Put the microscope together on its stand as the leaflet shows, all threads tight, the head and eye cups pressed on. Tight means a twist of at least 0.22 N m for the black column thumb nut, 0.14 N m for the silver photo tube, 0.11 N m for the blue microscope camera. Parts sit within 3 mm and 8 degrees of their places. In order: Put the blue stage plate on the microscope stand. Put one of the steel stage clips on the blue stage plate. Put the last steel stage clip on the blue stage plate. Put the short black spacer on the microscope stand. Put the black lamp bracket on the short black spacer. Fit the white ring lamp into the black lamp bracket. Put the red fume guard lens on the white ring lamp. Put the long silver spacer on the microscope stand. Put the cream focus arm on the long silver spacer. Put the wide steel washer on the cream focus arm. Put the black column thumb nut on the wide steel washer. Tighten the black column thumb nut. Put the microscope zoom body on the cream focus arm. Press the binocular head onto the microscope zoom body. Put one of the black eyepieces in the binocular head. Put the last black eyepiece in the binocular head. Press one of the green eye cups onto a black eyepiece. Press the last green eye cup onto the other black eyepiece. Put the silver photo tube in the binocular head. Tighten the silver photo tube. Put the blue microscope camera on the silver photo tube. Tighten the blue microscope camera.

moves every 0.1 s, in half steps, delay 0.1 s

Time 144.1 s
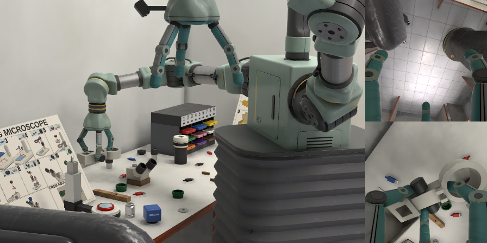C512 R428631729497600500597503476057t500467645i540522646m473511644e498562748 L506533500501600500473500596142t500582647i571459647m429459647e570504501

R557430400497538501500
R555432399497540501500
R554434396495540502500
R549436392495540502500i471484491m519498493
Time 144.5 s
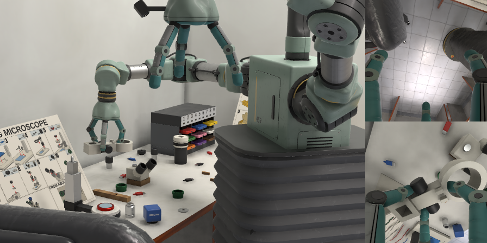C512 R438619712495600500589505454057t500467645i540522646m473511644e501559750 L506533499501600500474500596142t500582647i571459647m429459647e570504501

R546440389497538503500
R541444385497538503500
R536450381495538502500
R532452379495540502500
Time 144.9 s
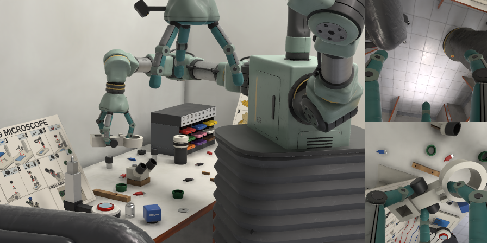C512 R446609693492600499575505434056t500467645i540523647m473512644e496557747 L506533499501600500474500596142t500582647i571459647m429459647e570504501

R529454378495540502500e436484432
R523452376495538502500
R515454375495538502500t500512496m520498493
R505458373495538502500
